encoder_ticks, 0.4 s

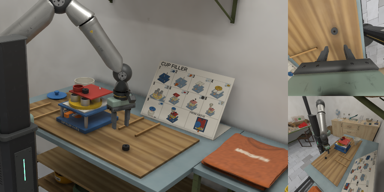R joints 125 41 -8 104 9 36 -123, -298 -388 913, 0 0 -100, 25 97 0, 50. Torso joints 594. Base. Camera -1266 688 1590, 58 -73 -35, -77 -64 5
3471,2514,1960,3232,2147,2455,645,50,594,0,0,2048

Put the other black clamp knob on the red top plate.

3535,2584,1983,3172,2130,2440,557,50,594,0,0,2048
